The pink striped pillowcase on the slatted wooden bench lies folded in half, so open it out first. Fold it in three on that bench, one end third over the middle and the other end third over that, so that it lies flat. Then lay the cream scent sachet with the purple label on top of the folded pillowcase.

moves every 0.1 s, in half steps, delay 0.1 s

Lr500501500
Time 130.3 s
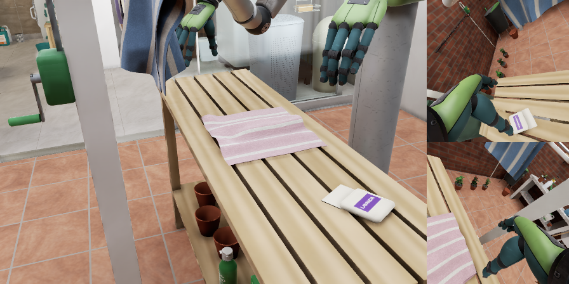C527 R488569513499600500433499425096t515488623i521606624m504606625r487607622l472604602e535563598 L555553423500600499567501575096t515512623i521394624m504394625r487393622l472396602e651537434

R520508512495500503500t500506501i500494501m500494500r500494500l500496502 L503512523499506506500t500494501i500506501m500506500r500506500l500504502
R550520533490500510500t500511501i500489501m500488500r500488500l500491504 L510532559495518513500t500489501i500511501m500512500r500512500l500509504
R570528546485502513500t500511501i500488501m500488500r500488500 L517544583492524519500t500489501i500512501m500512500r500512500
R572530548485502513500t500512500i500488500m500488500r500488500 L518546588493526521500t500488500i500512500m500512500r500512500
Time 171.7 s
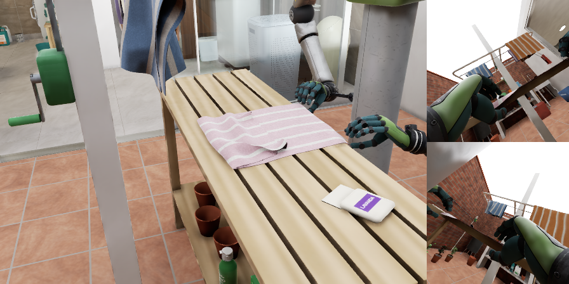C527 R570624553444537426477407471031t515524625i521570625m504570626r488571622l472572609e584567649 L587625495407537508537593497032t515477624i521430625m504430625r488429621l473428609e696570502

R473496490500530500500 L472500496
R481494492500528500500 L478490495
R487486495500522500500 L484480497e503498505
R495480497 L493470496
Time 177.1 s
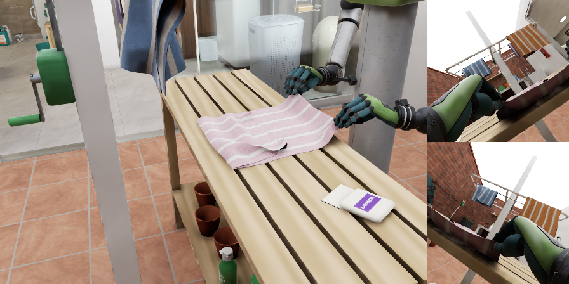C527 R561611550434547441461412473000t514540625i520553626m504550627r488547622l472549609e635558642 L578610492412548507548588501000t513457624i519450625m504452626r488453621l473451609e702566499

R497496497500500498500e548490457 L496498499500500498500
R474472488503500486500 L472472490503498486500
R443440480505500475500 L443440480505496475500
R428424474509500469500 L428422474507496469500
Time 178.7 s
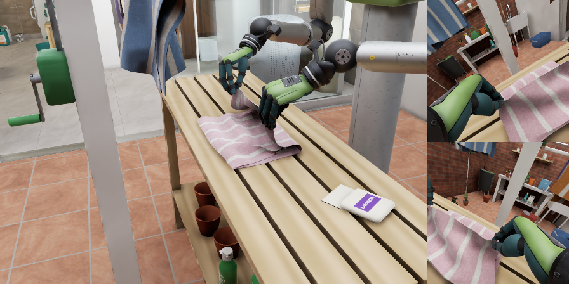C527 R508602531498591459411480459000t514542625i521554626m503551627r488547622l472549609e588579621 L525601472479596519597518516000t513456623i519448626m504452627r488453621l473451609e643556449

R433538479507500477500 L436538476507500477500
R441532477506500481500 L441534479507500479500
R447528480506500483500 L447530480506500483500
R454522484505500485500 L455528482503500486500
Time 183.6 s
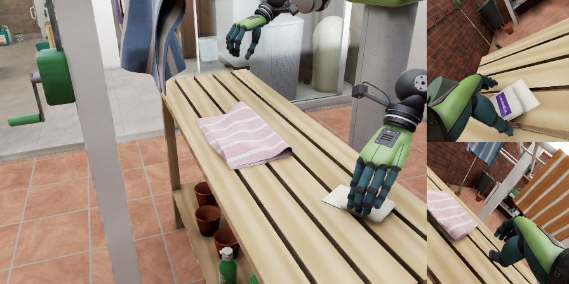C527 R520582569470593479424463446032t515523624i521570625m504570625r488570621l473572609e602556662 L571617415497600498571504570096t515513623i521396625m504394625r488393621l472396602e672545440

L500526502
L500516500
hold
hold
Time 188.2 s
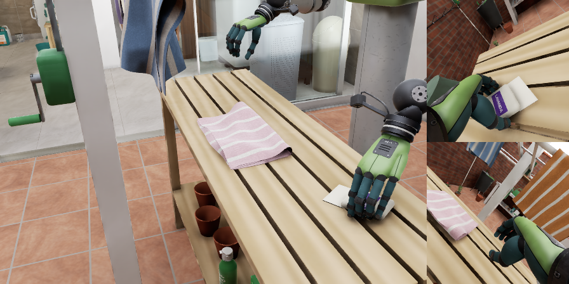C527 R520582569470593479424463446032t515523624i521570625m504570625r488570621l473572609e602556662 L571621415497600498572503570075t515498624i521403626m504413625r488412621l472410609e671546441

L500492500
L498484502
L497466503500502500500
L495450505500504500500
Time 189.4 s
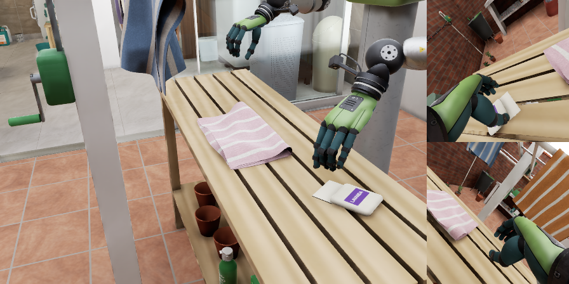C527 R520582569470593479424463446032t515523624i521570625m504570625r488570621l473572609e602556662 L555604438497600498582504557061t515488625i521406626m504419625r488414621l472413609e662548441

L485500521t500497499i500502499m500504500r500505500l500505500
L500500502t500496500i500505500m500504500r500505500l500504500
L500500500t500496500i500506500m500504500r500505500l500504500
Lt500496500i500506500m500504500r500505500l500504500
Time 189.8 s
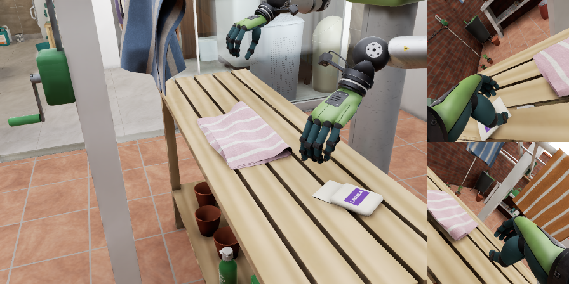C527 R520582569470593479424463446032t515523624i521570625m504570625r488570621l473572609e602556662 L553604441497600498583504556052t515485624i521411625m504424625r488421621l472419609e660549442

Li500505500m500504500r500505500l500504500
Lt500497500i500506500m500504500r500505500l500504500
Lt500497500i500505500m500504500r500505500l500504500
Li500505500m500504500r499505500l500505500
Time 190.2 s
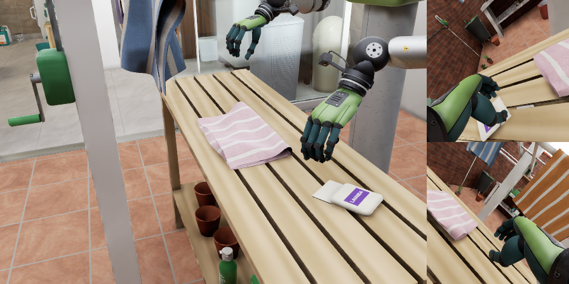C527 R520582569470593479424463446032t515523624i521570625m504570625r488570621l473572609e602556662 L553604440497600498583504556043t515481624i521417625m504429625r488427621l472424609e660549442

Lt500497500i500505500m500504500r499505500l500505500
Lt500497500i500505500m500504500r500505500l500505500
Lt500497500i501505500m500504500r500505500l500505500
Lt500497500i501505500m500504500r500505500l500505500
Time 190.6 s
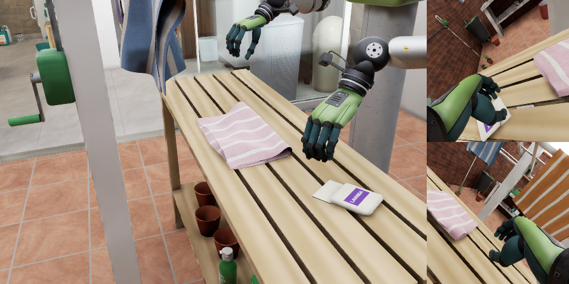C527 R520582569470593479424463446032t515523624i521570625m504570625r488570621l473572609e602556662 L553604440497600498583504556034t515478624i521423625m504434625r487433621l472430609e660549442

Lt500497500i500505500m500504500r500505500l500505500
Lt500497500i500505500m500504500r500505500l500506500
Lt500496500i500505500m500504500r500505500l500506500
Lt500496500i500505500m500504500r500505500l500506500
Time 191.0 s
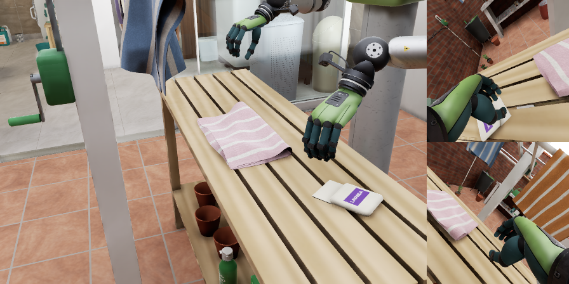C527 R520582569470593479424463446032t515523624i521570625m504570625r488570621l473572609e602556662 L553604440497600498583504556025t515475624i521429625m504439625r487439621l472437609e660549442

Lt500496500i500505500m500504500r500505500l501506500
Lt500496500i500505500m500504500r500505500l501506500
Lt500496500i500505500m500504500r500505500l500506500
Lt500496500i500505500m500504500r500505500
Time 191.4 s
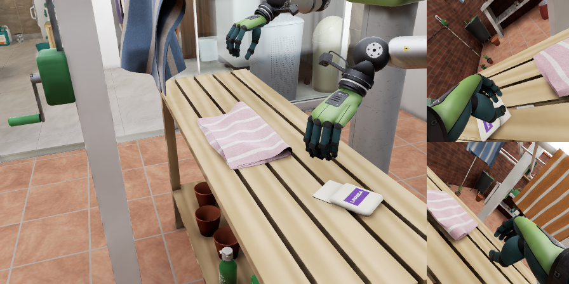C527 R520582569470593479424463446032t515523624i521570625m504570625r488570621l473572609e602556662 L553604440497600498583504556015t515470624i521436625m504444625r487445622l473444610e660549442

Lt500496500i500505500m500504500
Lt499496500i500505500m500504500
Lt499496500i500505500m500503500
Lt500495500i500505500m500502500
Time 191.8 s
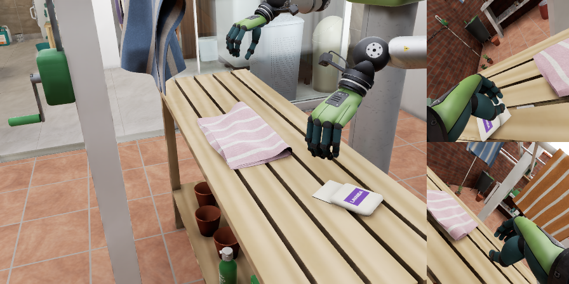C527 R520582569470593479424463446032t515523624i521570625m504570625r488570621l473572609e602556662 L553604440497600498583504556005t515465624i521442625m504448625r487449622l472447609e660549442

Lt500495500i500505500
L503500497t500501500i500498500m500493500r500492500l500495500
L517506477500492500500t500508500i500491500m500488500r500486500l500490500
L535510452500484500500t500514500i500485500m500486500r500481501l501484500
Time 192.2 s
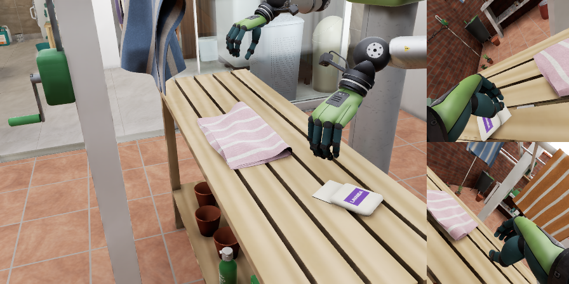C527 R520582569470593479424463446032t515523624i521570625m504570625r488570621l473572609e602556662 L555605439497600498581504558006t515464624i521442625m504443625r487442621l472442609e662548441

L544514438500480500500t500517500i500483500m500485500r500482500l500485500
L547514434500478500500t500519500i500482500m500484500r500483500l500483500
L546514436500480498500t500519500i500482500m500483501r501488500l499479500
L541512441500482500500t500519500i500482500m500482501r500485500l500482499
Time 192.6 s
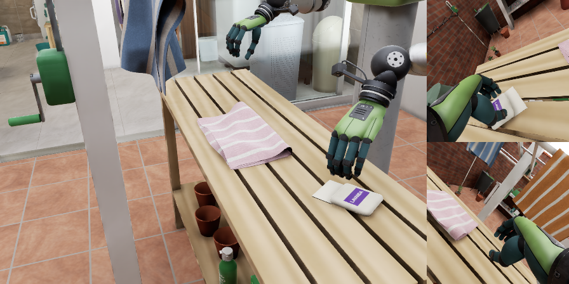C527 R520582569470593478424463446032t515523624i521570625m504570625r488570621l473572609e602556662 L564608425498600498572503570049t515486624i521420626m504424625r487421622l472420610e669546441

L529508461500486500500t500518500i500482500m500480500r500483500l501485496
L511502486t500516500i500484500m500478500r500482499l501486494
Lt500515498i500489499m500482499r500485499
Li500492498
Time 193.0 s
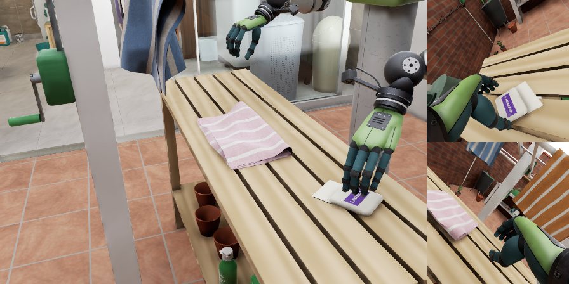C527 R520582569470593479424463446032t515523624i521570625m504570625r488570621l473572609e602556662 L568609420498600498567503574094t515507624i521398625m504398626r488400622l473401605e671545440

Lr500494500l499494497
Lr500496500
Lm500499500
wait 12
L498524502e493506503
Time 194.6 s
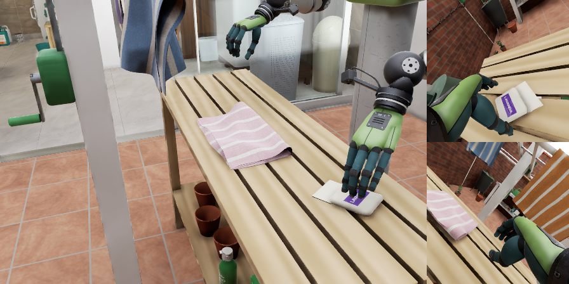C527 R520582569470593479424463446032t515523624i521570625m504570625r488570621l473572609e602556662 L568609420498600498567503574096t515512623i521398625m504394625r487393621l472396602e671545440

L495546503e488516510
L496544501e489518512
L498532502e492512509
L500526500
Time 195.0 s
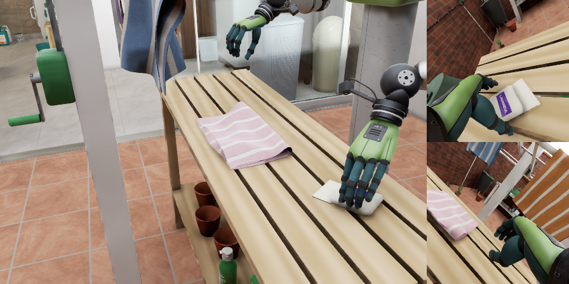C527 R520582569470593479424463446032t515523624i521570625m504570625r488570621l473572609e602556662 L567616420498600498567503574096t515512623i521397625m504394625r487393621l472396602e669548442

L500524500
hold
L500504500
hold
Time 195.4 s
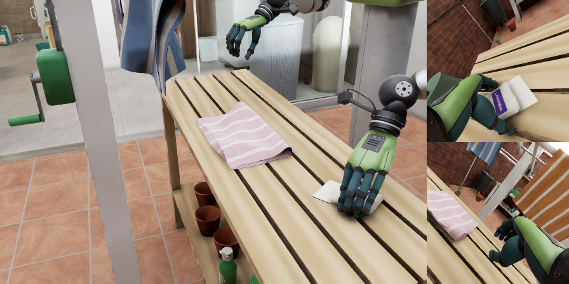C527 R520582569470593479424463446032t515523624i521570625m504570625r488570621l473572609e602556662 L567621420498600498567503574096t515512623i521397625m504394625r487393621l472396602e668549443

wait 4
Lt500489502i500504500m500505500r500506500l500504502
Li500504500
Lt500490501i500502500m500505500r500505500l500504502
Lt500494500m500505500r500506500l500505502
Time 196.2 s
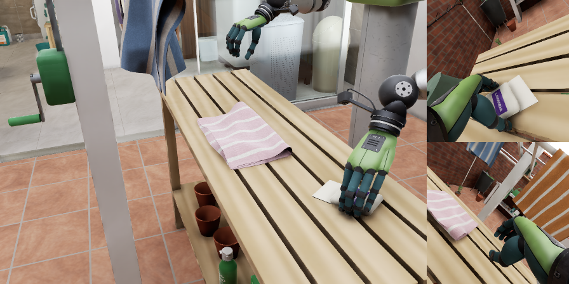C527 R520582569470593479424463446032t515523624i521570625m504570625r488570621l473572609e602556662 L567621420498600498567503574085t515502624i521405627m504398625r487399621l472402606e668549443

Lt500495500i500496498m500505500r500506500l500506502
Lt500494500i500495498m500505500r500506500l500505502
Lt500499500i500492498m500505500r500506500l500506501
Lm500505500r500506500l499504500
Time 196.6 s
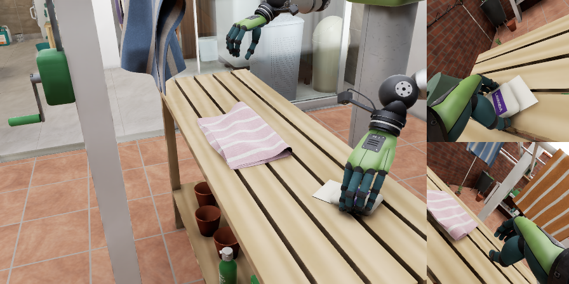C527 R520582569470593479424463446032t515523624i521570625m504570625r488570621l473572609e602556662 L567621420498600498567503574080t515498624i521403627m504404625r487406621l473412610e668549443

Lm500505500r500501500l499502500
Lm500505500l499498499
Lt500498500m500501500l499495498
Lt500493500i500502500l499488496
Lt500490501i500503501m500501500r500501500
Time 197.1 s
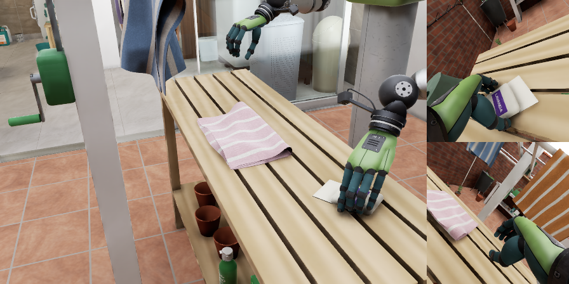C527 R520582569470593479424463446032t515523624i521570625m504570625r488570621l473572609e602556662 L567621420498600498567503574081t515499624i521397625m504407625r487407621l473415610e668549443

Lm500503500
Lt500492501i500503501m500506500r500502500l499496499
hold
Lr500502500
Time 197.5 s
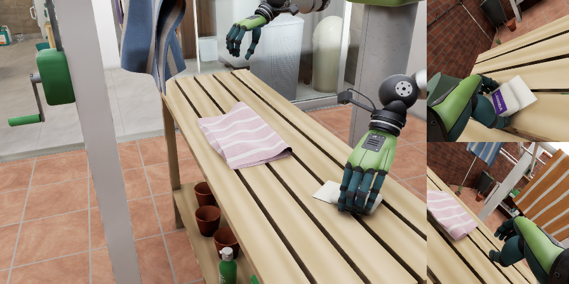C527 R520582569470593479424463446032t515523624i521570625m504570625r488570621l473572609e602556662 L567620420498600498567503574077t515496625i521401626m504407625r487407621l472408608e668549443

Lr500503500
Lt499493500
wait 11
Lt499494500
hold
hold
L500500500m501504500
L500498498i500501500
Lr500502501
L500496500l500501500
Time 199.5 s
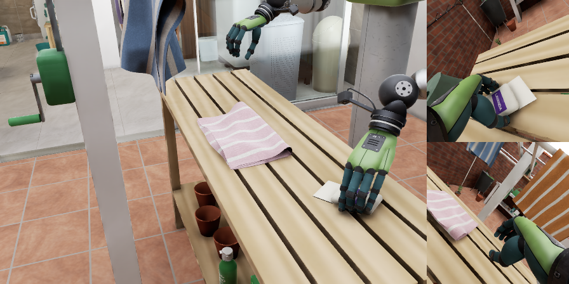C527 R520582569470593479424463446032t515523624i521570625m504570625r488570621l473572609e602556662 L567620420498600498567503574073t515494625i521402627m504410625r487409621l472407608e668549443

Lm500504500
Lt499494500r500501500
hold
hold
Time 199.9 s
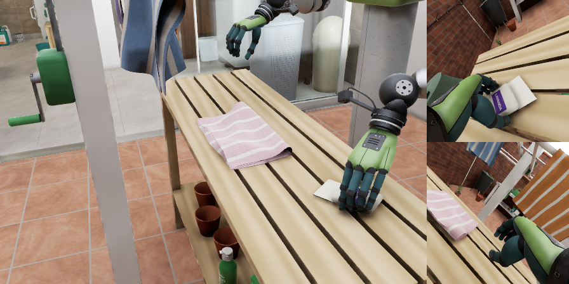C527 R520582569470593479424463446032t515523624i521570625m504570625r488570621l473572609e602556662 L567620420498600498567503574072t515494625i521403626m504410625r487410622l472408608e669549443

hold
Lt500493500i500501500m500504500
hold
Lm500505500
Li500501500
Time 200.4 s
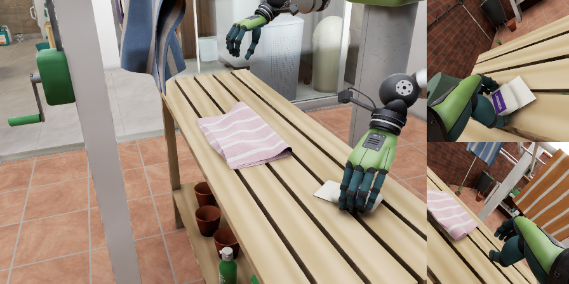C527 R520582569470593479424463446032t515523624i521570625m504570625r488570621l473572609e602556662 L567620420498600498567503574071t515493625i521404627m504410625r487409622l472408608e668549443

hold
Lt500493500r500502500
Ll500501501
hold
L500498500
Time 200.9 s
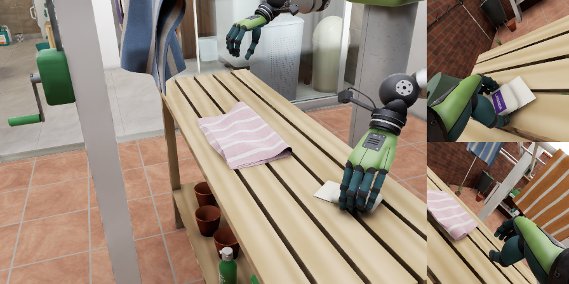C527 R520582569470593479424463446032t515523624i521570625m504570625r488570621l473572609e602556662 L567620420498600498567503574070t515492625i521405627m504410626r487410622l472408608e668549443

L498486502
L497474503500502500500
L497460505500504500500
L494450509500506500500m500505500
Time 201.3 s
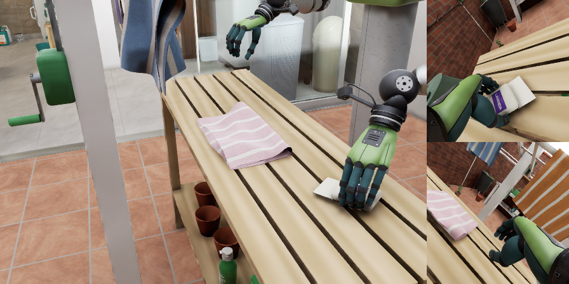C527 R520582569470593479424463446032t515523624i521570625m504570625r488570621l473572609e602556662 L567616421498600498568503573069t515492625i521405627m504410626r487410622l472409609e669547442

L488448516500508500500
L482456529500508500500
L467470550500512500500
L452484570500514498500t499494500
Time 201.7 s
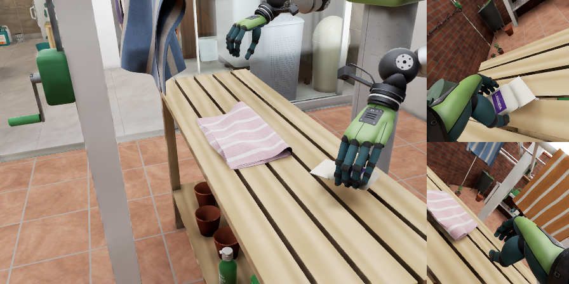C527 R520582569470593479424463446032t515523624i521570625m504570625r488570621l473572609e602556662 L564606426497600497572504569069t515492625i521405627m504411626r487410622l472409609e668546440

L446494580500514498500m501505499e453524510
L446498582500516500500e450524514
L446502582500516500500e449526520
L446504582500514500500e446528523
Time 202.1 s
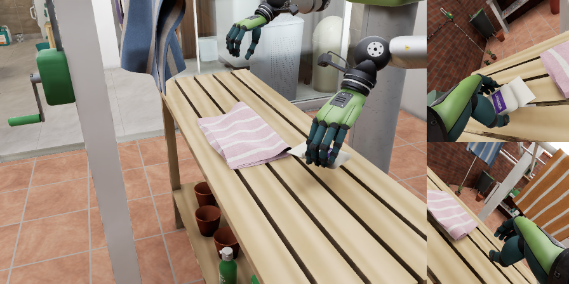C527 R520582569470593479424463446032t515523624i521570625m504570625r488570621l473572609e602556662 L552604443498600498580503560069t515492625i521405627m504411625r487410622l472409609e657552444

L446504580502514500500
L446502580502516500500
L446502582500516500500
L446504582500514500500
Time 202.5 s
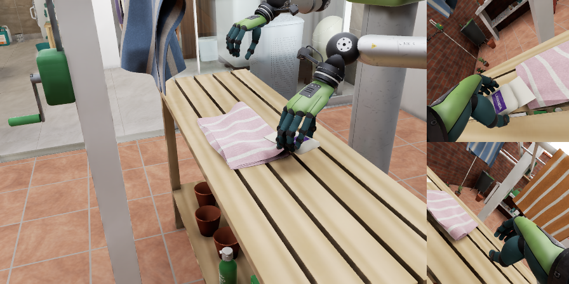C527 R520582569470593479424463446032t515523624i521570625m504570625r488570621l473572609e602556662 L541605461497600499586503551069t515492625i521405627m504411625r487410622l472409609e644557450

L444504582500514500500e438516532
L446502582500516500500e438510532
L446502582500516502500e439510536
L446504582500514502500e438510540
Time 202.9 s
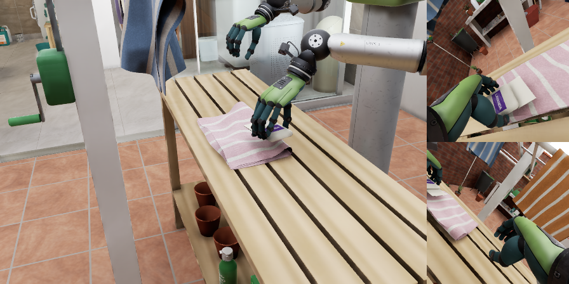C527 R520582569470593479424463446032t515523624i521570625m504570625r488570621l473572609e602557662 L529605479497600498591503541069t515492625i521405627m504411625r487410622l472409609e631560457

L446506580502514500500
L447508577502514500500
L458518561500510500500
L472526545500506500500
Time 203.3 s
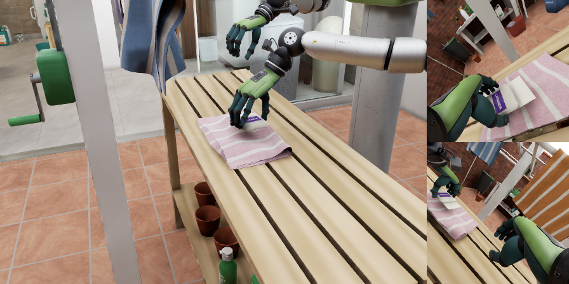C527 R520582569470593479424463446032t515523624i521570625m504570625r488570621l473572609e602557662 L517607496497600499595503531069t515492625i521405627m504411625r487410622l472409609e619562467

L482532529500504500500
L488536518
L493540513
L493538513
